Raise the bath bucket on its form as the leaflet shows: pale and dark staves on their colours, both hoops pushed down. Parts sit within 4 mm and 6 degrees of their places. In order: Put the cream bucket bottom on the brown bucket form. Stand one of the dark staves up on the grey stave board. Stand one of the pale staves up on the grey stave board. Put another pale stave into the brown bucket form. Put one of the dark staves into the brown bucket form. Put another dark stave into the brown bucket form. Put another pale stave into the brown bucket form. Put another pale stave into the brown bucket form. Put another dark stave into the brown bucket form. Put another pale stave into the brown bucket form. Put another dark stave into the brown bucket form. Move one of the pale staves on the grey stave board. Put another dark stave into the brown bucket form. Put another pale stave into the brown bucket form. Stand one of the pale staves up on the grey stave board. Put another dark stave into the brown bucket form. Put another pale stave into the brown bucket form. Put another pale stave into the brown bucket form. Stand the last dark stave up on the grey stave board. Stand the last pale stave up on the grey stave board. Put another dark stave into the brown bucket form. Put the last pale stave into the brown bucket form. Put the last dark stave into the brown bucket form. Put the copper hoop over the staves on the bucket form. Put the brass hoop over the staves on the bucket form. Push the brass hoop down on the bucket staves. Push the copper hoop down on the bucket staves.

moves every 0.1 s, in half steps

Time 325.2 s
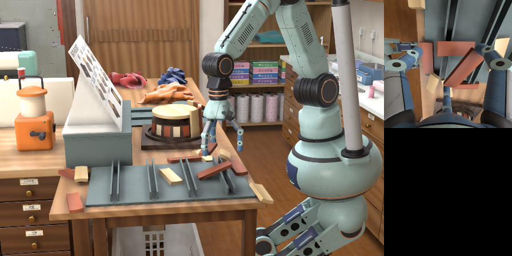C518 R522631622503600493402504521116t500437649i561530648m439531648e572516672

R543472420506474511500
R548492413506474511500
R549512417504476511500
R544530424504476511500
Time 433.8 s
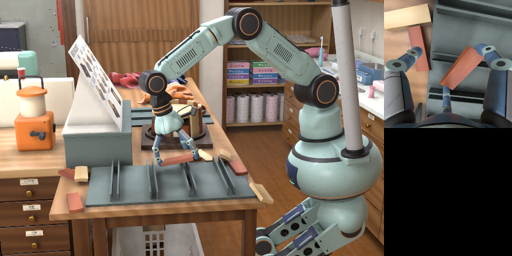C518 R490643634533594506478514403117t500436649i561530648m439529647e539542662

hold
hold
hold
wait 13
R500504500
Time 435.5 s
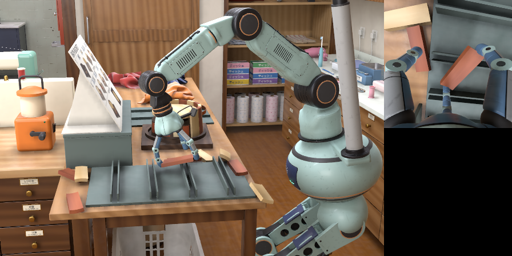C518 R490643634533594506478514404117t500436649i561530648m439529647e539542662

R500508502
R500510502
R498510500
R500508500
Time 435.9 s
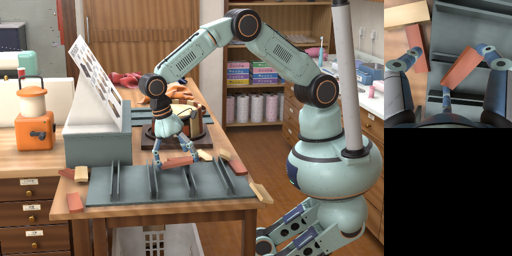C518 R490645634533594506478514404117t500436649i561530648m439529647e538543662

R500506500
R500506500
R500506500
R500500500
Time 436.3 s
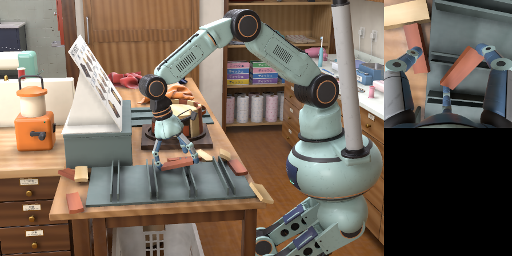C518 R490646635533594506478514404116t500436649i561530648m440529647e538543662

hold
hold
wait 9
Ri487497502m513496502
Rt500496500i493500502m507500502
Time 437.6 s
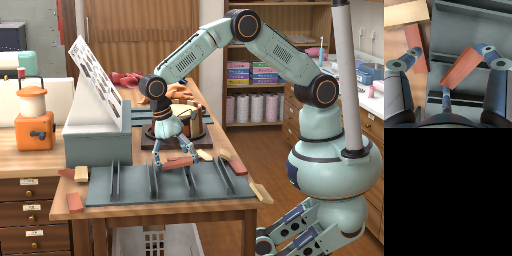C518 R490646634533594506478514404116t500436649i561530648m440529647e538543662

Rt500490498i501505500m498505501
Rt500487497i506507499m493508499
Ri506508499m492509499
Rt500495499i505506499m492510498
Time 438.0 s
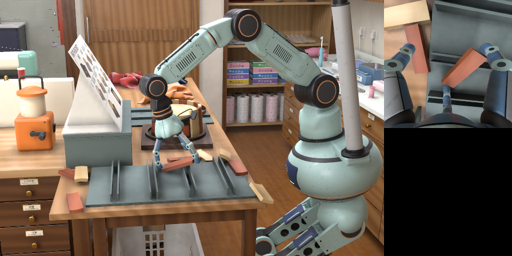C518 R490645635533594506477514404134t500423647i567538647m437533648e538543662

Ri502502499m492510497
Rm493510497
Rm493510496
Rm493509497
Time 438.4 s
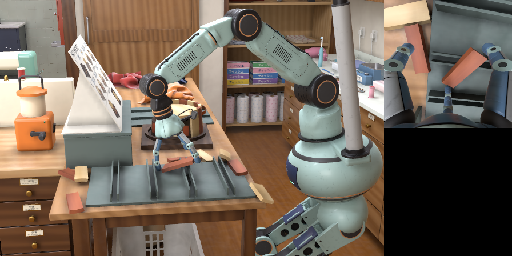C518 R490645635532594506477514404139t500422647i568539646m433539647e538543662

Rm493507497
Rm494506497
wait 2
R498502498m495504497
R498500498
R496494499
R492478500502498500500m496503498
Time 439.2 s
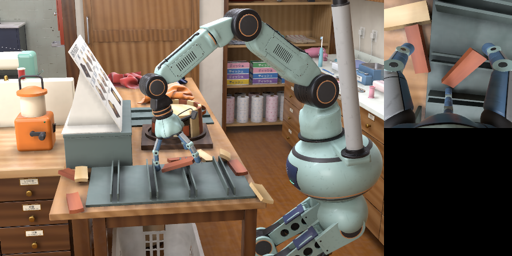C518 R490645635533594506477514404141t500422647i568539646m432541646e538543662

R490466500506492501500t500507500i493496500m504496499
R497470494515474501500t500512500i489494500m509492500
R506478489527456501500i489494500m511492501
R513482483535444503500t500507500i489494500m511492501
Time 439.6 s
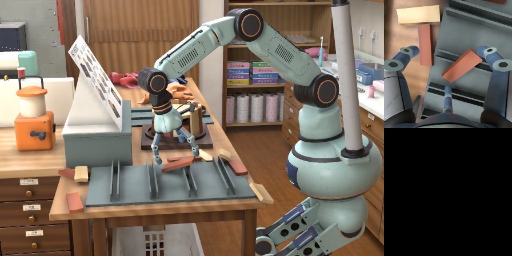C518 R489639634530593522495524403119t500433647i558533646m440535646e540543658

R519484480538438509500t500504500i489494500m511493500
R520486480538436515500t500504500i489494500m510494500
R521486482536436519500t500505500i489494500m510494500
R521486482533436522500t500507500i489494500m511494500
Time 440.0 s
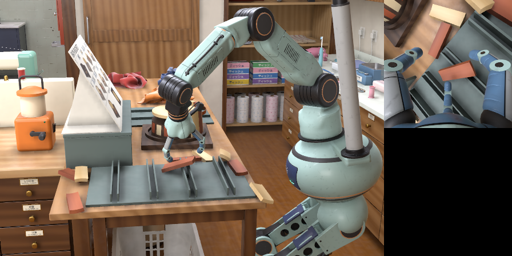C518 R492635631503584555534551421096t500439647i545526646m453527647e548540648

R523488483532434526500t500509500i490494500m511494500
R522488486526436530500t500510500i490494500m510494500
R522486486523436532500t500509500i496497500m509495500
R522486488519436535500t500508500i496497500m504497500
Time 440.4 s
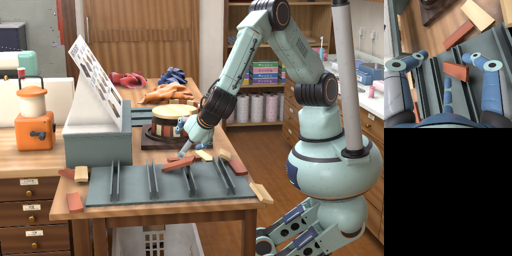C518 R496632628457567561551573455071t500450647i534520647m465520647e559532645

R522488490516436538500t500511500i497498500m504498500
R520488490510436539500t500508500i499500500m501500500
R518490490505440536500t500507499i490495498m511494498
R513498493503456526500t500505500i499500500m501499500
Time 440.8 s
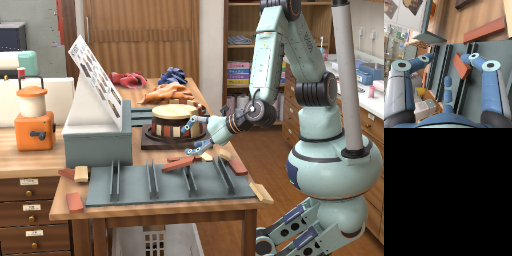C518 R499629625418545535543589484058t500460647i531518646m469518646e567527647

R507502495501474516500t500509498i490494497m509494497
R502506498500488508500t500502500i504502501m496502501
R500506500i504502501
hold
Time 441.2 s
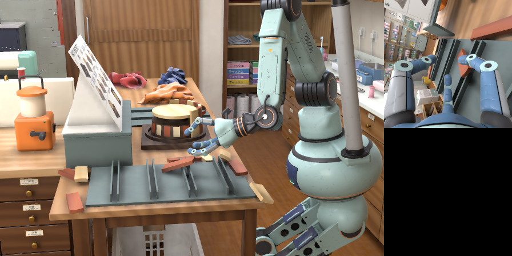C518 R500629624411539525537592489052t500465646i529517646m471517646e567527646

hold
hold
R500510498504498499500
R501520496510498498500
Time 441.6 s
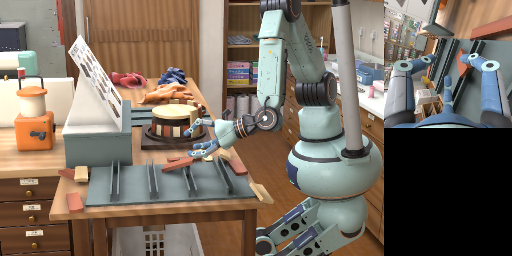C518 R500631624411539525538592492056t500464646i531518647m469518647e566528646

R501528496512498500500
R502530498510498500500
R500522500
R500514500
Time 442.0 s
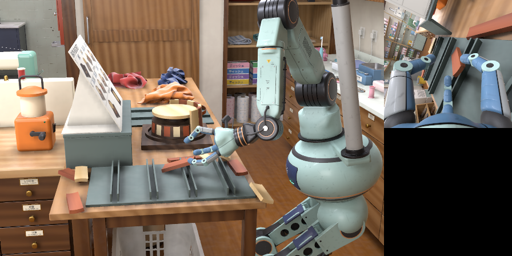C518 R500636624411537526538592497056t500464646i531518647m469518647e564532641

hold
hold
hold
R500504500
R500508500
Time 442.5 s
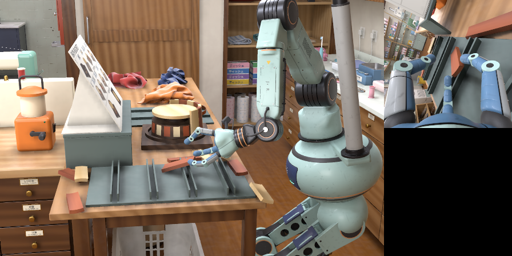C518 R500637624411537526538592497056t500464646i531518647m469518647e563533640

R500510502
R502512502
R502512502
R500512500
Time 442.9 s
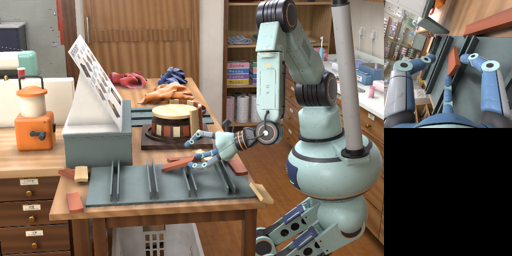C518 R500639624411537526538592497056t500464646i531518647m469518647e562534638

hold
R500502500
Rt500505500i495497500m506497500
Rt500511500i490494500m511494500
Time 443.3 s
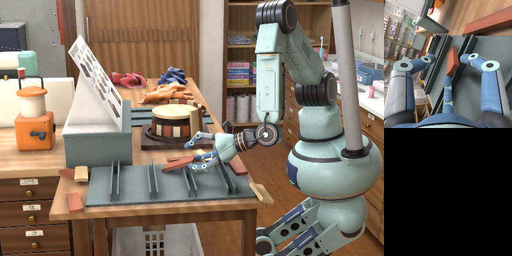C518 R500640624411537526538592497054t500465646i530518647m470517647e562535638

Rt500511500i490494500m511494500
Rt500501500i498498499m503498499
Rt500501499i494498497m506497497
Rt500504497i490495495m510495495
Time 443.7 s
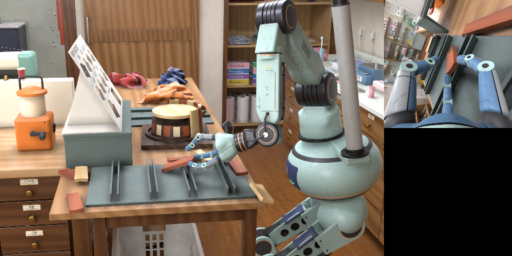C518 R500640624411537526538592497040t500473646i526513646m476513647e562535638

Rt500507497i488494495m512494495
Ri488495496
Rm511497496
hold
hold
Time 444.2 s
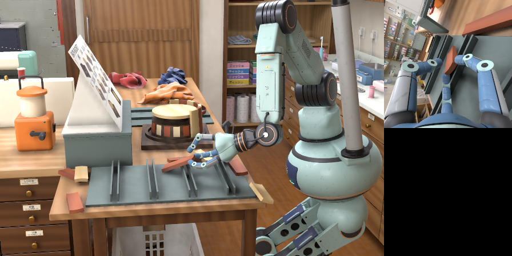C518 R500640624411538526538592497032t500479643i524510645m476509645e562535638

hold
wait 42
R493486503497500486500
R483470505492500471500
R476460511488502460500
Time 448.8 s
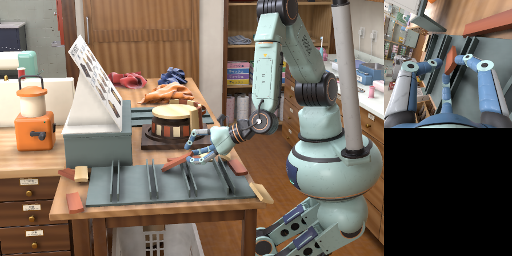C518 R498637625417550525551586494032t500480643i524510645m476509645e564530645

R470458512486502452500
R463460511484500448500
R462464512484498448500
R465470509485498456500
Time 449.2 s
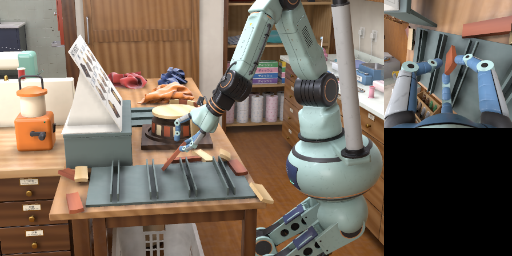C518 R491630627442579518578561485032t500480643i524510645m476509645e568519662

R471478506489498465500
R484490503494498481500
hold
hold
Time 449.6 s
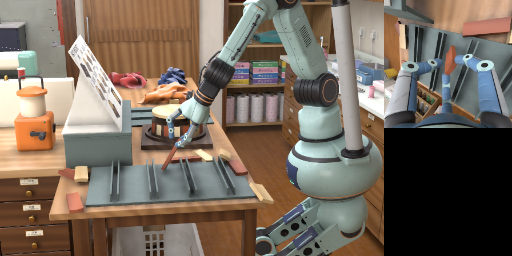C518 R489628628451586514585550483032t500480643i524510645m476509645e568519666

hold
hold
hold
R500500500
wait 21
R500488500
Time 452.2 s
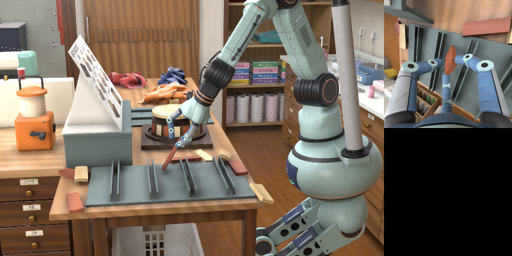C518 R489628628451586514585550484032t500480643i524510645m476509645e568519666

R500474502500502500500
R500460508500510500500
R496452519500520498500
R494450540497538494500
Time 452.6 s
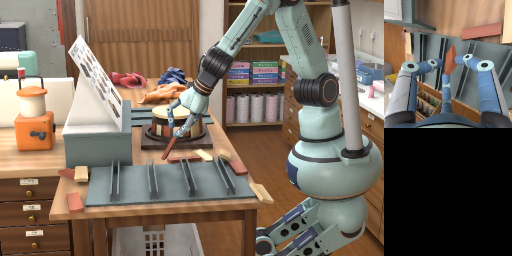C518 R488619631454587519583550474032t500480643i524510645m476509645e570517669

R489450557497556493500
R486452566497564493500
R487454568495568495500
R487454568495568495500
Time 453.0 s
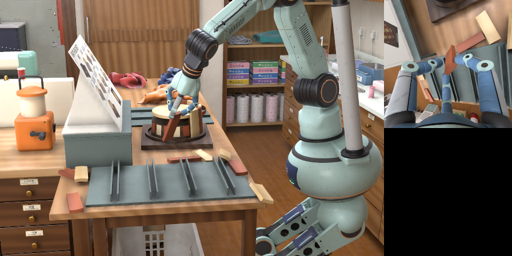C518 R486607647473590534560543432032t500480643i524510645m476509645e569517671

R487452570495566495500
R485454570495566495500
R485456570493568497500
R486468572494566499500
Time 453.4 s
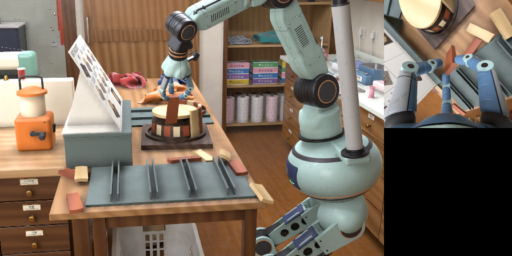C518 R484599660491592537525538411032t500480643i524510645m476509645e566518673

R487478578494566499500
R485486580494564499500
R485492580494564499500
R486496582492566502500
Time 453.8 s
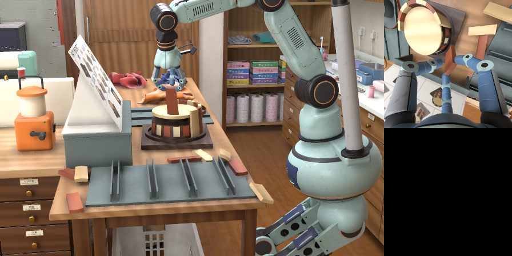C518 R481596678509594532480533408032t500480643i524510645m476509645e560521677

R486496582493564503500
R486494582494562503500
R486494582495564505500
R487496582495564505500
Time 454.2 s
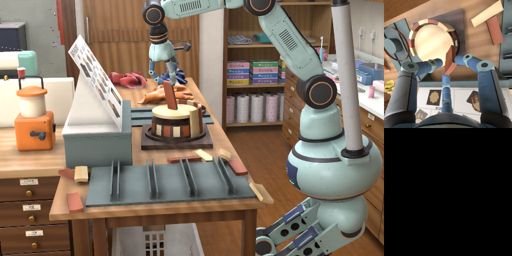C518 R479595695519596520438528427032t500480643i524510645m476509645e554524684

R488494584497564505500
R488494584497564507500
R487496582498562509500
R487496582498564509500
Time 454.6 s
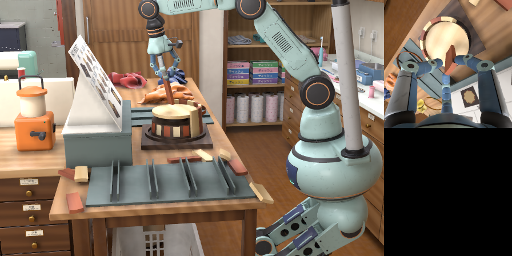C518 R476594713521597508409522464032t500480643i524510645m476509645e549528692

R488496584498564509500
R487494582500564508500
R489494582502564508500
R487496582502564508500
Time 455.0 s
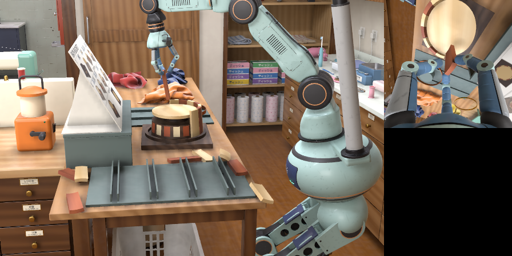C518 R473593730517599498402517511032t500480643i524510645m476509645e546532702

R489500580502564508500
R493520558503564507500
R495542536503564507500
R497562517505564507500
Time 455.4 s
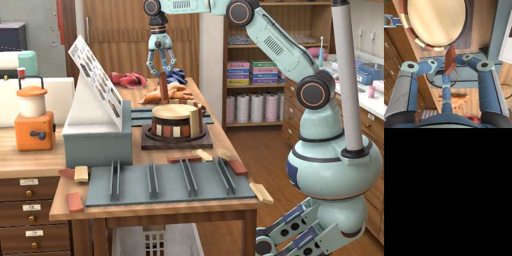C518 R471601742508599494422511561032t500480643i524510645m476509645e545535709

R499574506505564507500
R500578500507562505500
R502572498507556505500
R501554496505540503500
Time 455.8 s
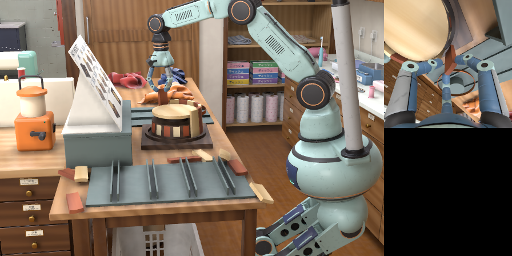C518 R472615742504600495450506586032t500480643i524510645m476509645e546534708

R501534496502524502500
R502518498
R502508498500502502500
R502504500
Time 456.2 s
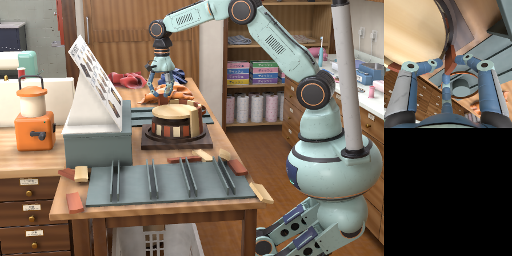C518 R472619741503600496456505590032t500480643i524510645m476509645e546533708

hold
hold
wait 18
R500500498
R503502495
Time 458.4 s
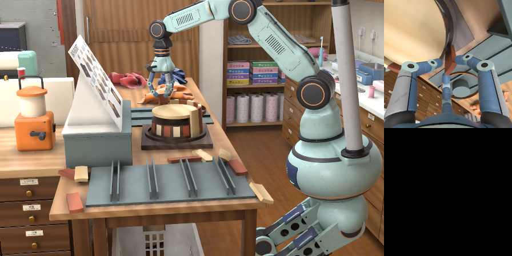C518 R472619741503600496456505589032t500480643i524510645m476509645e546533708

R505502493502500502500
R506504491
R506504491502500502500
R504504491
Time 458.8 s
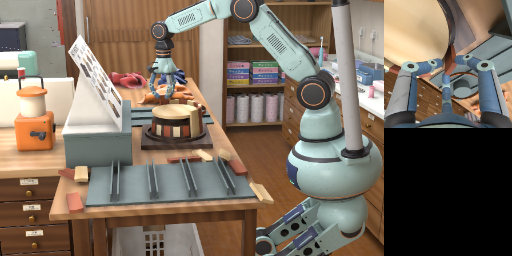C518 R473620739501600497456503590032t500480643i524510645m476509645e548532706

R505504493
R503506493
R501508496
R500510500
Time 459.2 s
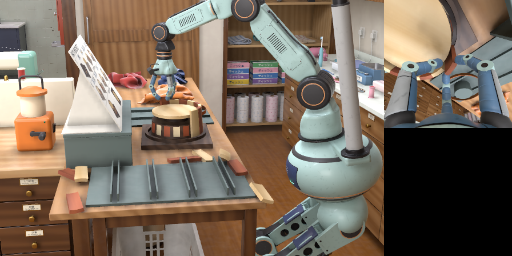C518 R474621738501600497456503590032t500480643i524510645m476509645e548531705

R500510500
R500508500
R500508500
R500508500
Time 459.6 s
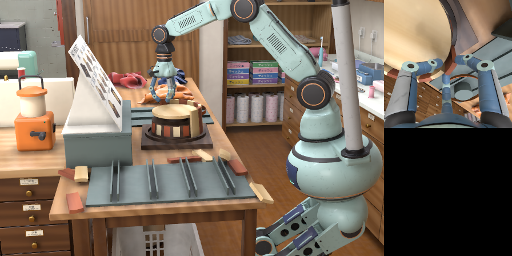C518 R474623738501600497456503590032t500480643i524510645m476509645e548532706

R500506500
R500506500
R500508500
R500506500500502502500
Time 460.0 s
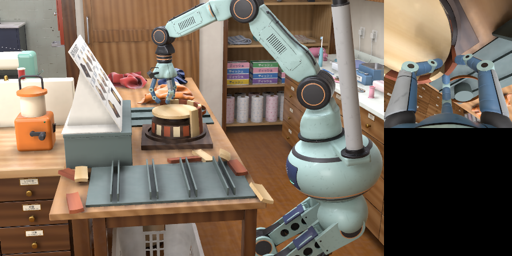C518 R474624738501600497456503590032t500480643i524510645m476508645e547532706

R500500500500500500500
hold
hold
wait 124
R502500498
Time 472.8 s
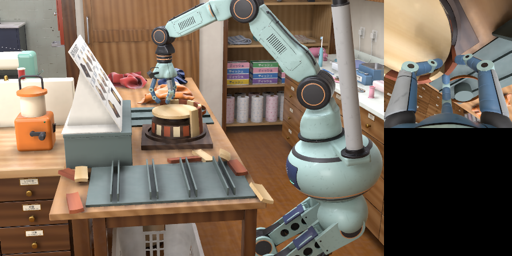C518 R474624738501600497456503590032t500480643i524509645m476508645e547532706

R503500493t500502499i486496495m513496495
R505500493t500498500i491499497m509499497
R503500493500502500500t500491503i500504500m500504500
Rt500485503i506507501m494507501
